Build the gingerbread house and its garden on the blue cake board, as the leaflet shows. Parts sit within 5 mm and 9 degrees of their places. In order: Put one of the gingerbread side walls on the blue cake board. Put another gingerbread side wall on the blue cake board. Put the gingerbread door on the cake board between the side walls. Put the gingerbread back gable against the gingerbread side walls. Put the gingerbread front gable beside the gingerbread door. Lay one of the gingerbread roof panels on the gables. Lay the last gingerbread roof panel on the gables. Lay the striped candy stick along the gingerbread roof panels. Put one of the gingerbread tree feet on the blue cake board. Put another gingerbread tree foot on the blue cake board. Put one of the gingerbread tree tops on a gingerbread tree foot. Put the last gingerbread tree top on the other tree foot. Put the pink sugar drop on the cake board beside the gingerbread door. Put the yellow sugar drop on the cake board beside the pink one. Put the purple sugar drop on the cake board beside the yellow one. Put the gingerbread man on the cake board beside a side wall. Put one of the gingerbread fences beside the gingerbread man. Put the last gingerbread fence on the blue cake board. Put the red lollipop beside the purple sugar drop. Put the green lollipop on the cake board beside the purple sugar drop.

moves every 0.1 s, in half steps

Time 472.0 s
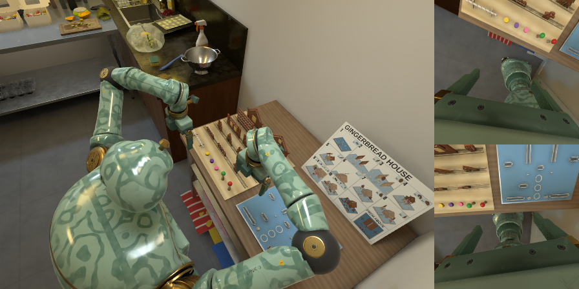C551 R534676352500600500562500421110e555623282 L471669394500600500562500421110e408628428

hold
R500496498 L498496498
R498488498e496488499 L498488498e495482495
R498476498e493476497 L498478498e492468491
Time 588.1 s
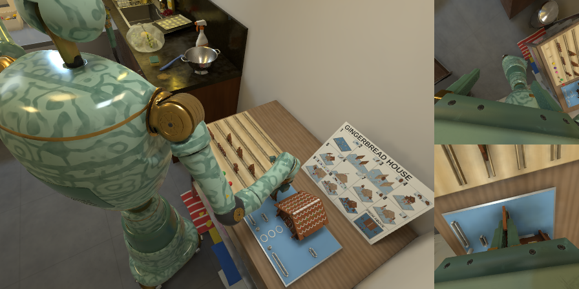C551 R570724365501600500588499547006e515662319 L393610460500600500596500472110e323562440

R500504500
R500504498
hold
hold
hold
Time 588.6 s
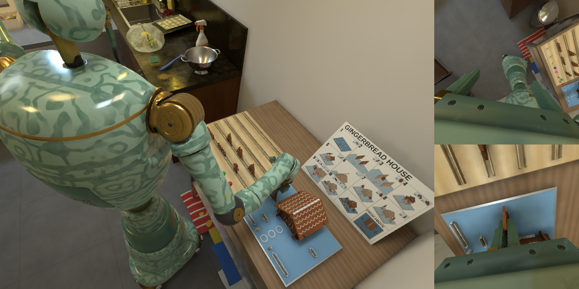C551 R570725365501600500588499547006e514662319 L393610460500600500596500472110e323562440

R500500500500500500512
hold
hold
hold
R500496500
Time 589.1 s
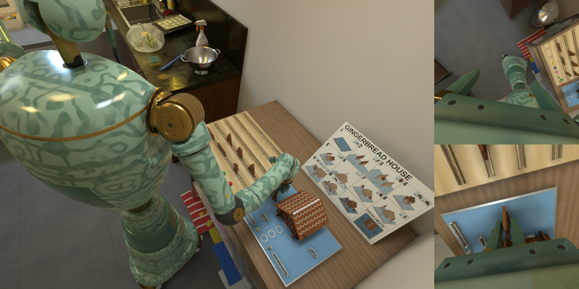C551 R570725365501600500588499547018e514662319 L393610460500600500596500472110e323562440

R500480500
R498460500
R498440500e509488486
R495428505500500500482e516486487
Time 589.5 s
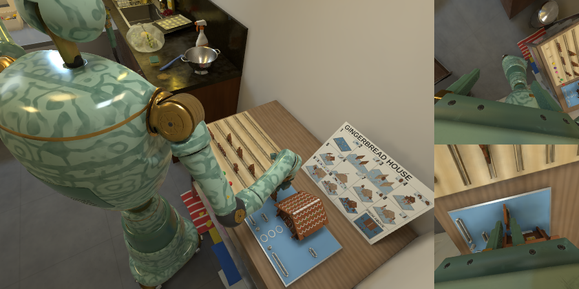C551 R570717365501600500588499547018e515660317 L393610460500600500596500472110e323562440

R481436528e518488498
R466456556e521494514
R454478576e520504531
R448494586e516512542
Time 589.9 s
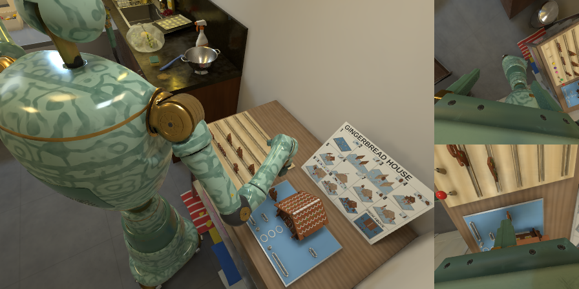C551 R564708375502600500588499547000e519659318 L393610460500600500596500472110e323562440

R446500588500500502500e514514550
R448502588e511514555
R448500588e508516560
R446500588e505516564
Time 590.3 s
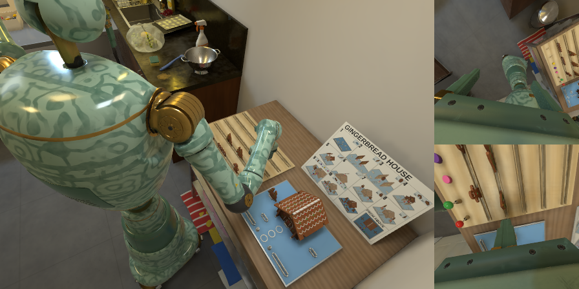C551 R553708394501600499588499547000e522662330 L393610460500600500596500472110e323562440

R446502588e499516567
R448502586e494516573
R448500586e490516573
R451502581502498502518e485514570
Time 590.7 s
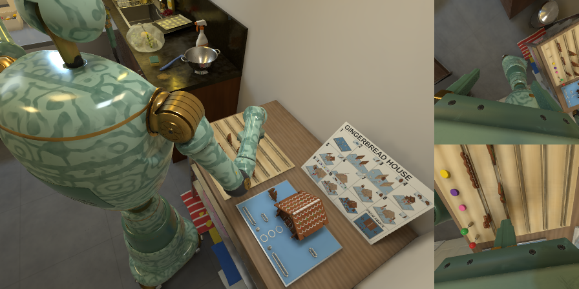C551 R542708413501600500588500547000e521666345 L393610460500600500596500472110e323562440

R465512558
R480522531
R492518512
R498508502
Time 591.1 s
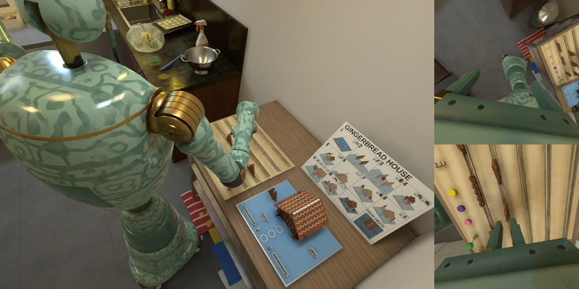C551 R537712422500600500588500547018e519667353 L393610460500600500596500472110e323562440

hold
hold
hold
R500514498500502500500
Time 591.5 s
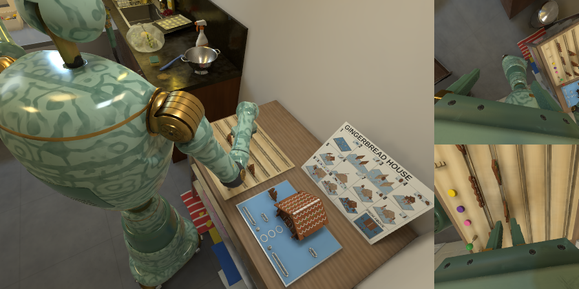C551 R537712422500600500588500547018e518667353 L393610460500600500596500472110e323562440

R500528498
R498538500
R500542500
R500540500
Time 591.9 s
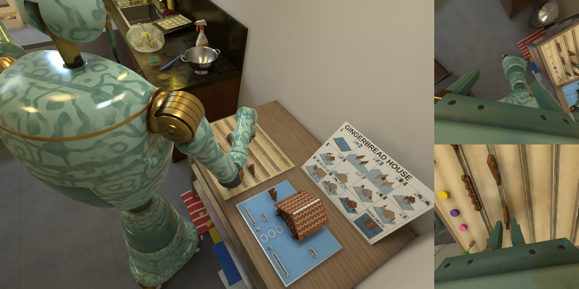C551 R537721422500600500588500547018e517668353 L393610460500600500596500472110e323562440

R500534498
R500526498
R500520498
hold
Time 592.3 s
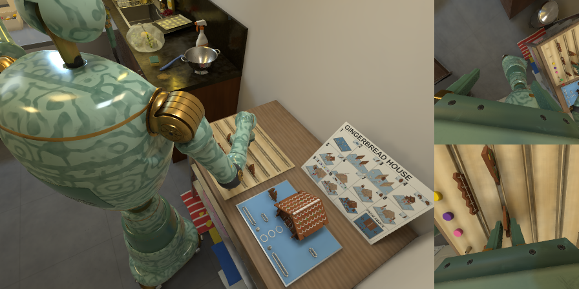C551 R536726422500600500588500547018e516669353 L393610460500600500596500472110e323562440

R500502500
hold
R500498500500500500489
hold
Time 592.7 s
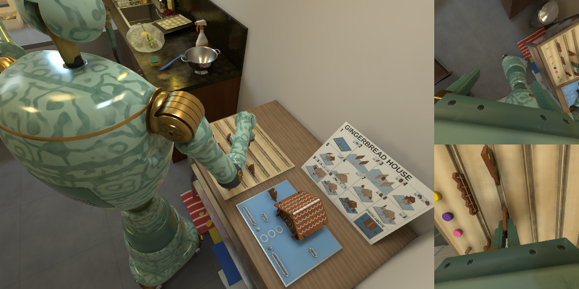C551 R536726422500600500588500547006e516669353 L393610460500600500596500472110e323562440

hold
hold
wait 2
R500486500
R500472500
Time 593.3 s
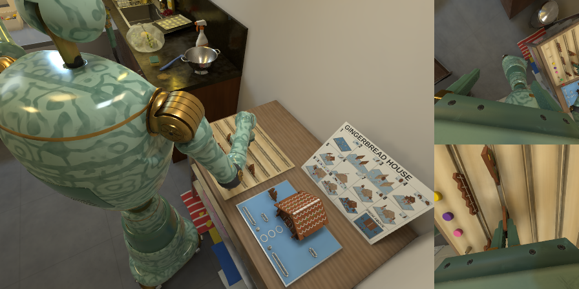C551 R536725422500600500588500547006e516669353 L393610460500600500596500472110e323562440

R500464498
R500466498
R500478500
hold
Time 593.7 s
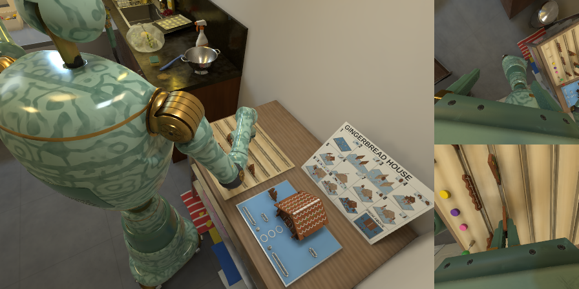C551 R536719422500600500588500547006e517668352 L393610460500600500596500472110e323562440

hold
hold
R500474498e498500502
R503446493e504498499
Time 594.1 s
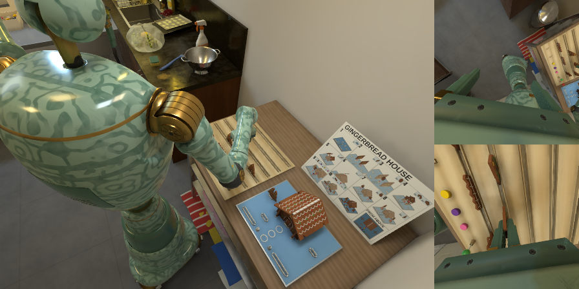C551 R537717422500600500588500547006e517668352 L393610460500600500596500472110e323562440

R510426480
R521422463
R535432440e556462446
R546448422e562450424
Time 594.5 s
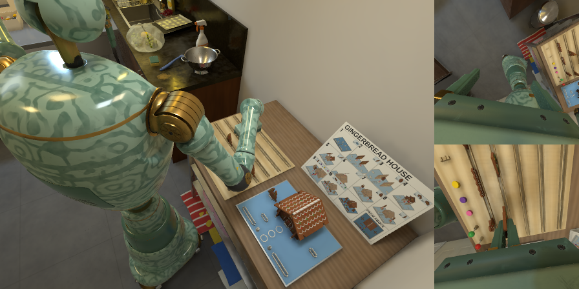C551 R541702415501600501588499547006e524664346 L393610460500600500596500472110e323562440

R551464410e542456416
R555476405e516468417
R554482404e499476423
R556482403e490480429
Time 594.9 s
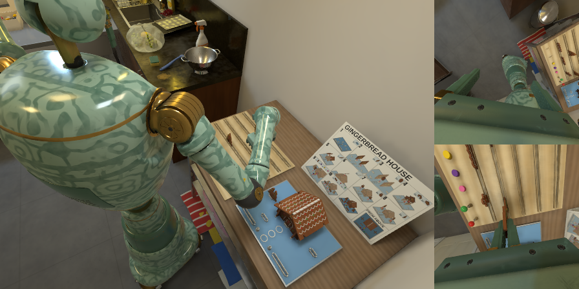C551 R552695395500600501588499547006e528657328 L393610460500600500596500472110e323562440

R556482401e485484436
R556484401e482486442
R556484401e482488451
R558482403498500500500e482488459
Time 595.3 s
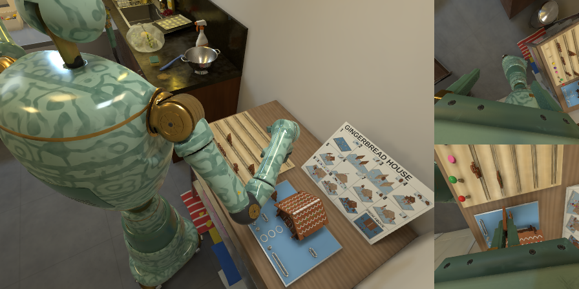C551 R563692375500600501588500547006e524654316 L393610460500600500596500472110e323562440

R558484403e483490465
R556484401
R556484401e496474462
R556482401
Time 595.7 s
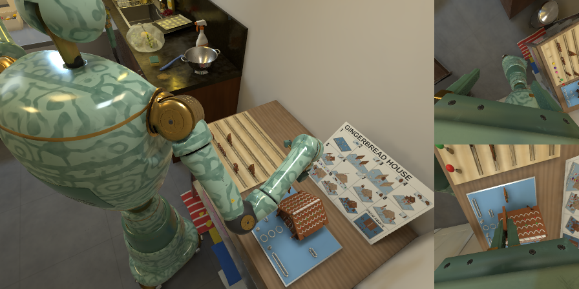C551 R574688354500600501588500547006e521651308 L393610460500600500596500472110e323562440

R558482403
R558482403
R558482403
R556484403e513492504
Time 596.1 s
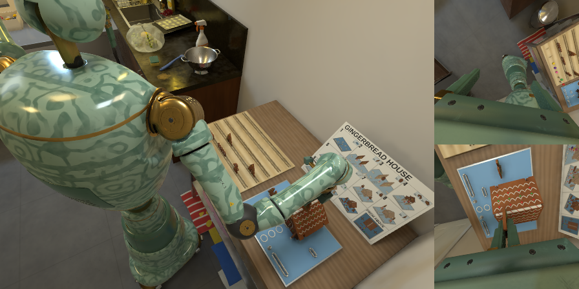C551 R586685333499600500588500547006e522647305 L393610460500600500596500472110e323562440

R556488403
R555494405
R549514417
R539538431
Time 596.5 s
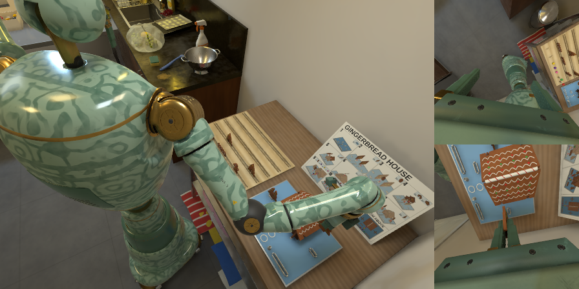C551 R597684314499600501588500547006e527645308 L393610460500600500596500472110e323562440

R526560454497500496500
R515570475
R506574489
R501572496
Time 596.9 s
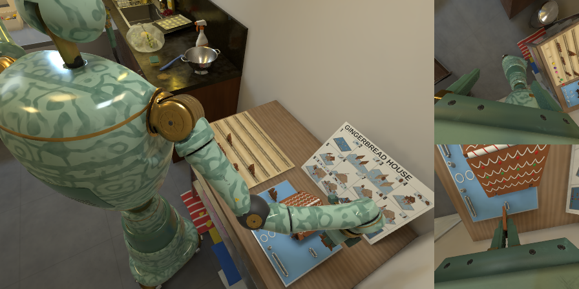C551 R601698307500600500588500547006e529647311 L393610460500600500596500472110e323562440

R500574498
R500572500
R500564500
R500552500
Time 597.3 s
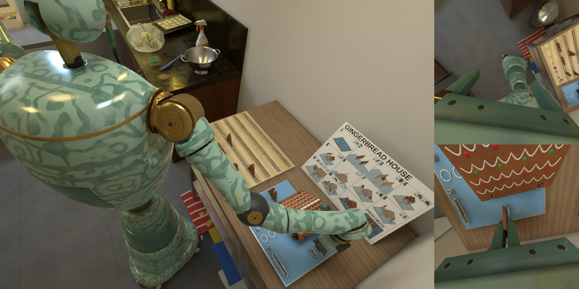C551 R601713307500600500588500547006e529648314 L393610460500600500596500472110e323562440

R500532500
R500514500
hold
hold
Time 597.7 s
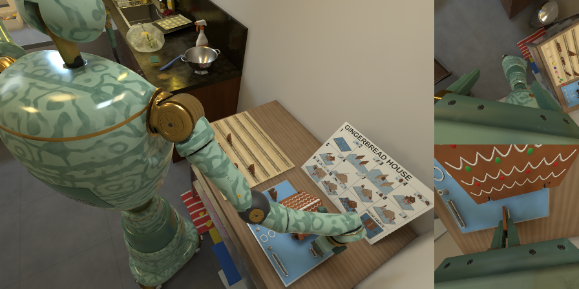C551 R601718307500600499588500547006e530649315 L393610460500600500596500472110e323562440

hold
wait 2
R500512498
R502522498
R502522498
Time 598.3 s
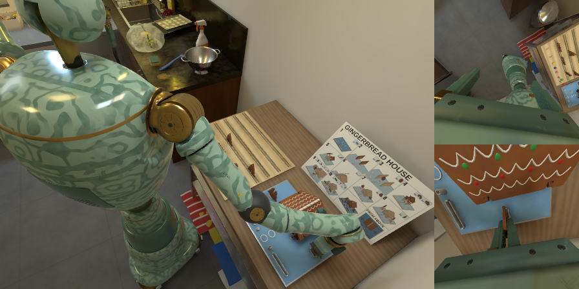C551 R601720307500600499588500547006e531648316 L393610460500600500596500472110e323562440

R500516498
R500512498
R500508500
R500504500
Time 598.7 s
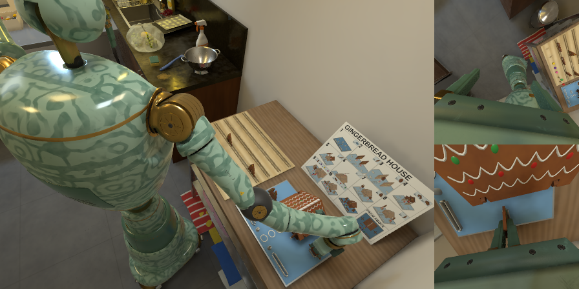C551 R601723306500600499588500547006e532648318 L393610460500600500596500472110e323562440

R500506500
R500506500
R500506500
R500506500
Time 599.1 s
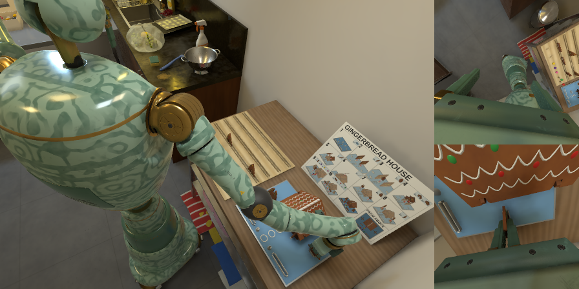C551 R601724307500600499588500547006e532648318 L393610460500600500596500472110e323562440

hold
R500500500
R500500498
hold
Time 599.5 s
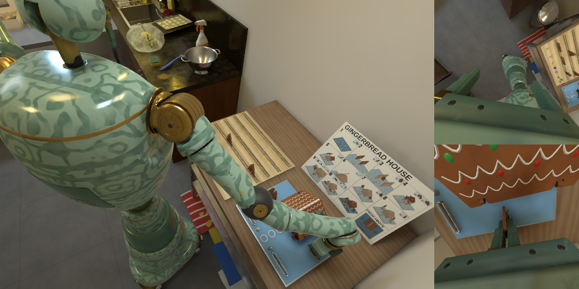C551 R601725307501600500588500547006e533648318 L393610460500600500596500472110e323562440

hold
R500500500500500500512
hold
hold
hold
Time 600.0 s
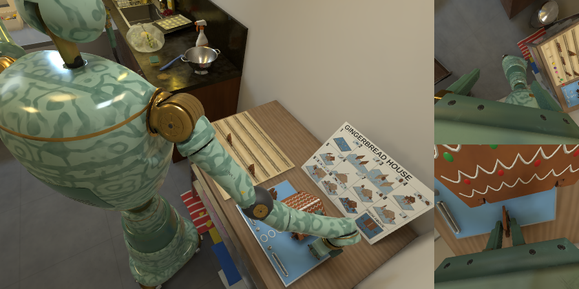C551 R601725307500600500588500547018e533648318 L393610460500600500596500472110e323562440

R500488500
R500466500
R498442500
R498422498
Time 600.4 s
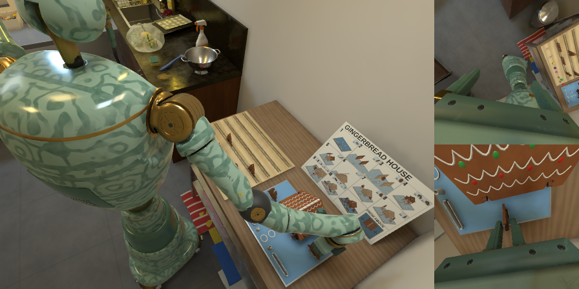C551 R601718307501600499588499547018e530648315 L393610460500600500596500472110e323562440

R495412503500500500482
R492408512e487500484
R482416530e486508493
R468432555
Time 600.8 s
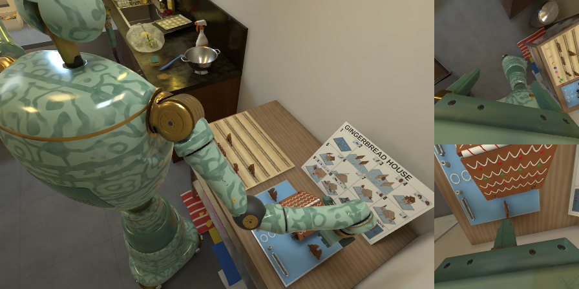C551 R599699310502600499588499547000e526649311 L393610460500600500596500472110e323562440

R454458575
R449484590
R444502597
R442510599
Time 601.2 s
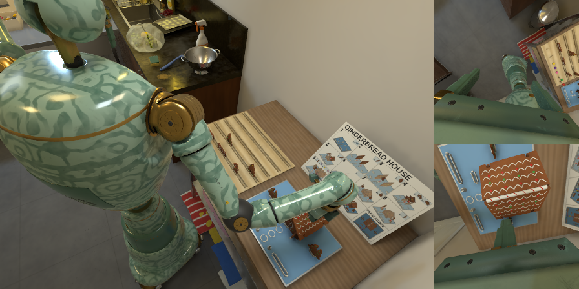C551 R589694328502600499588499547000e520655312 L393610460500600500596500472110e323562440

R440512600e480522512
R440512600e485520517
R442510599e491516518
R442512599e498512519
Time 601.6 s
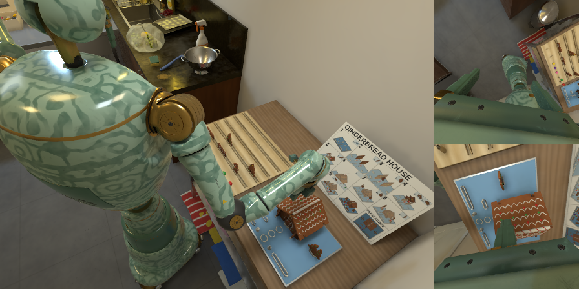C551 R578696348502600499588499547000e516659314 L393610460500600500596500472110e323562440

R442512599e502512522
R442510599503500504500e505512527
R442510599e509512533
R442510599e512510538
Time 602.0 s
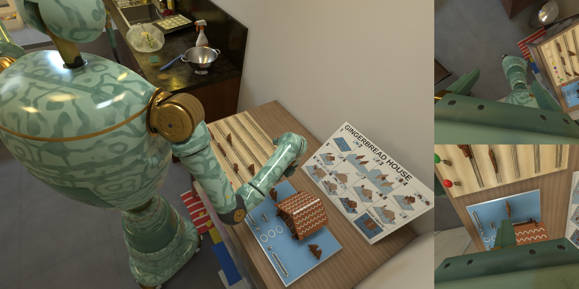C551 R567699367501600499588500547000e517661320 L393610460500600500596500472110e323562440

R442510599e513512544
R442510599e512512551
R442510599e509514557
R442510599
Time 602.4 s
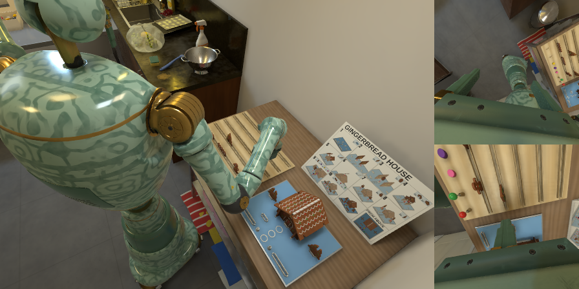C551 R554701390500600499588500547000e519664330 L393610460500600500596500472110e323562440

R442510599e522500561
R442510599e521500565
R444510597e505508576
R442510599e487514586
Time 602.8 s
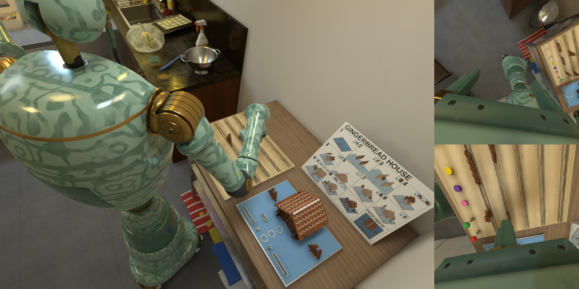C551 R543704411500600499588500547000e522665344 L393610460500600500596500472110e323562440

R443508601e477512590
R442508599e471510591
R444510599e467506590
R446510596
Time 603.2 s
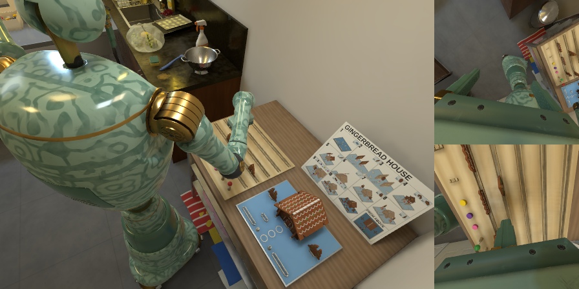C551 R531706432500600500588501547000e517667364 L393610460500600500596500472110e323562440

R453514581502498500518
R468522555
R483522528502500500500
R494514509
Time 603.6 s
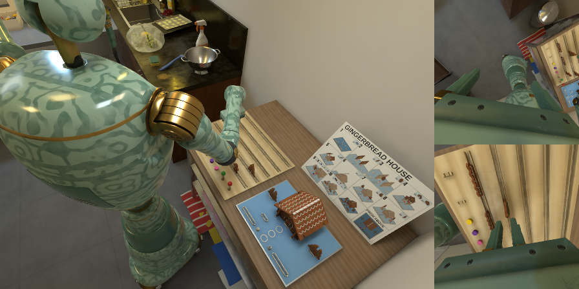C551 R524710445499600500588501547018e513666375 L393610460500600500596500472110e323562440

R498506502
R500504500
hold
hold
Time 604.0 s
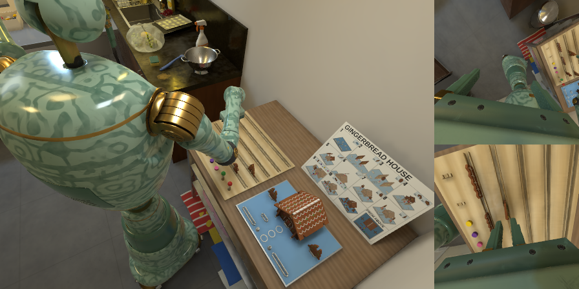C551 R524711445500600500588500547018e513666375 L393610460500600500596500472110e323562440

hold
R502512500
R502524500
R500530498500500498500
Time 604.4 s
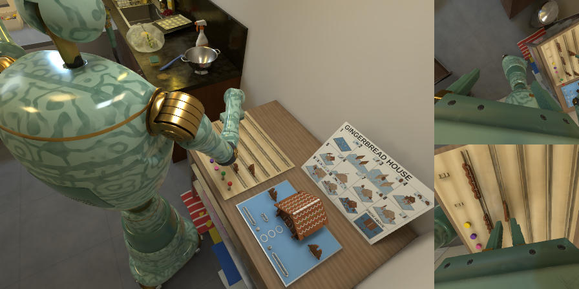C551 R524714445500600500588500547018e513666374 L393610460500600500596500472110e323562440

R500530498
R500524500500500500500
R500516500
R500508500
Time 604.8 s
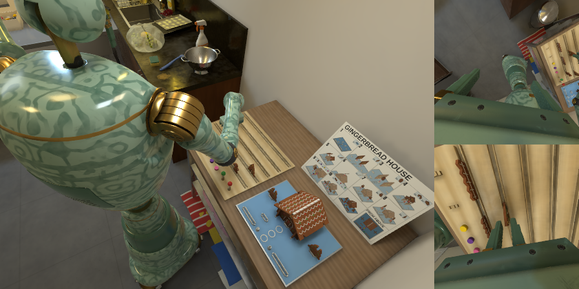C551 R524719445500600500588500547018e513666374 L393610460500600500596500472110e323562440

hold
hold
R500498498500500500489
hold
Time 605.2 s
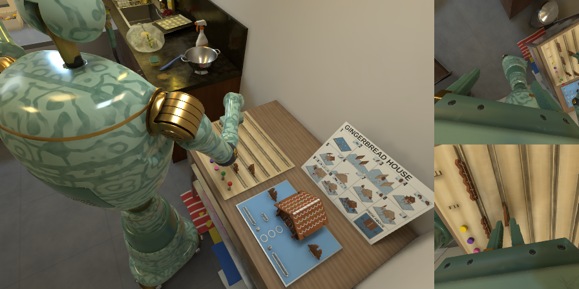C551 R524719445500600500588500547005e513666374 L393610460500600500596500472110e323562440

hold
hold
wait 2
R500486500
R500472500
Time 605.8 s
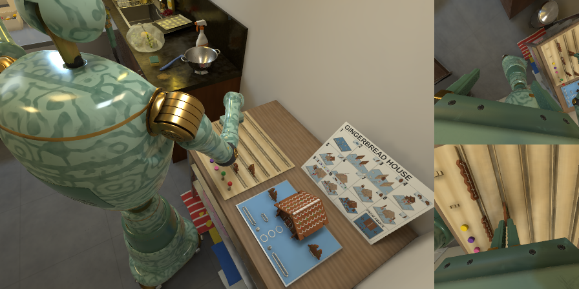C551 R524718445500600500588500547006e513666374 L393610460500600500596500472110e323562440

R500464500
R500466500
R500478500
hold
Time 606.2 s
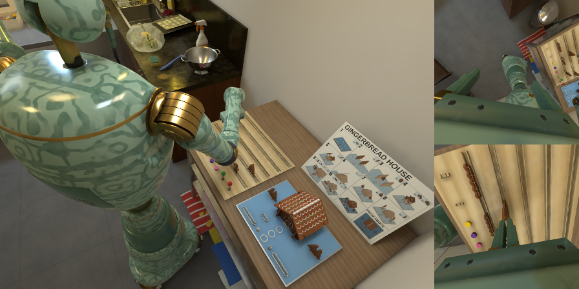C551 R524712445500600500588500547004e513666375 L393610460500600500596500472110e323562440

hold
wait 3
R500500500500500500514
hold
hold
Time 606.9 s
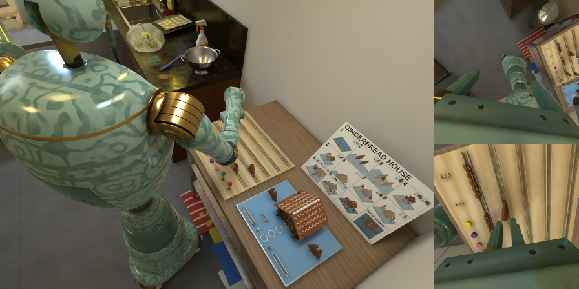C551 R524712445500600500588500547018e513666375 L393610460500600500596500472110e323562440

R500498498
hold
R500496498
R500496500
R500494500
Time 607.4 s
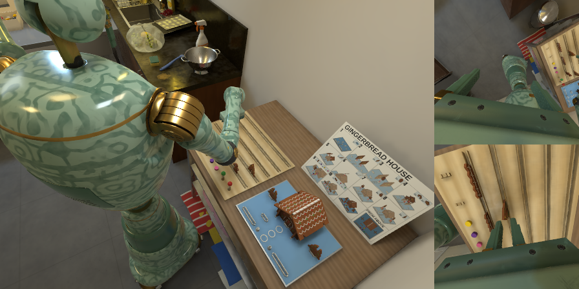C551 R524711445500600500588500547018e513666375 L393610460500600500596500472110e323562440

hold
hold
R500498500
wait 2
R493502495505500493500
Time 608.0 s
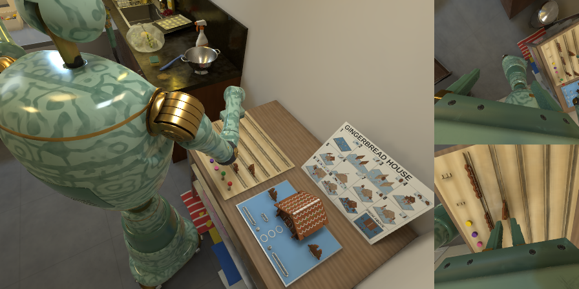C551 R524711445500600500588500547018e513666375 L393610460500600500596500472110e323562440

R488508492508500488500
R489516494508500488500
R493522497504500491500
R498526500503500495500
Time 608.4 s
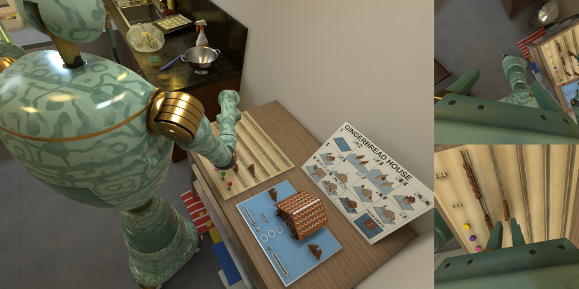C551 R522714445508600504588491547018e512668371 L393610460500600500596500472110e323562440

R500526500
R502522500
R502516500
hold
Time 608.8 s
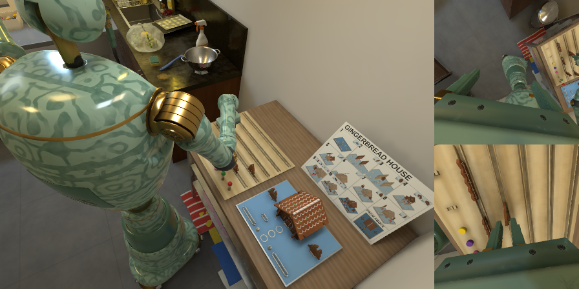C551 R522719445509599505588490547018e512668370 L393610460500600500596500472110e323562440

R500502500
hold
R500500498500500500489
hold
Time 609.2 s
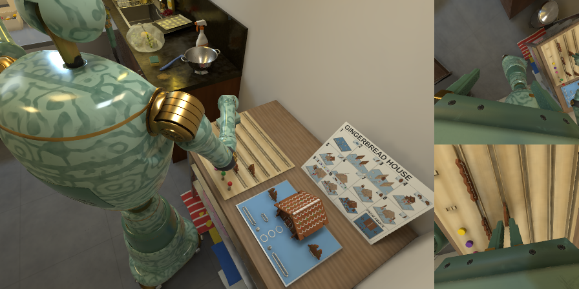C551 R523719445509599505588490547005e512668370 L393610460500600500596500472110e323562440

hold
hold
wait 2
R500484500
R500470500
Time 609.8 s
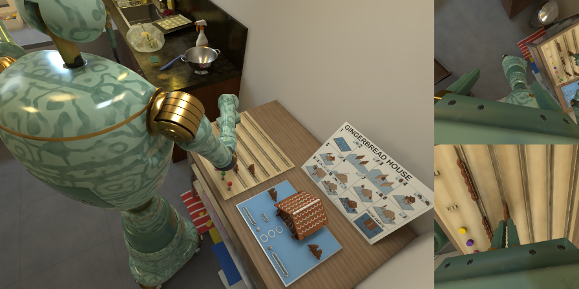C551 R523717445509599505588490547006e512668370 L393610460500600500596500472110e323562440

R500464500
R500466500
R500478500
hold
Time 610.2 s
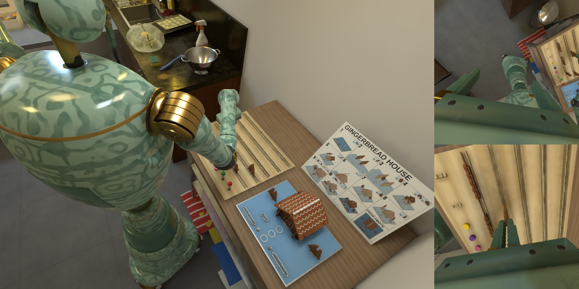C551 R523712445509599505588490547006e512668371 L393610460500600500596500472110e323562440

hold
R502474498
R504448491500504500500
R515434475500516500500
